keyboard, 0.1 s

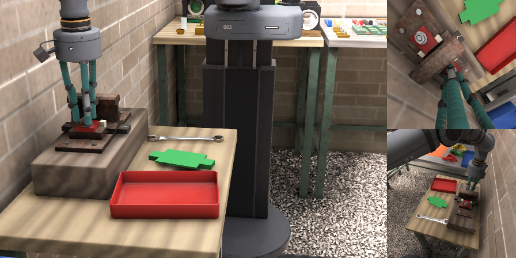R -255 377 1033, 0 100 1, 100 0 -8, 29. Base. Camera 521, 0 37 93, 100 1 0

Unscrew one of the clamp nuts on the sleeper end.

> e11
